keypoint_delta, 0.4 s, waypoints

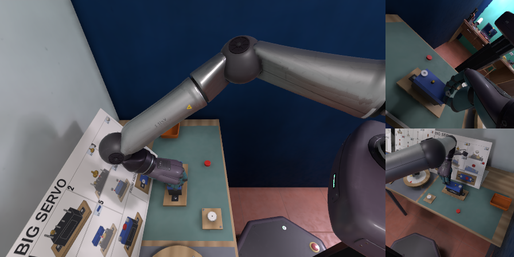R -77 525 302, 0 100 0, 99 0 13, 9, tips 15 34 124, 24 57 125, 6 58 125, -10 42 56, -22 42 51. Base. Camera 616, -2 69 73, 100 3 0

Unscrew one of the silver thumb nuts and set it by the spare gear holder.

R500500500521499486478500516t501518494i498491497m500490495r500500500l500500500 B500500500
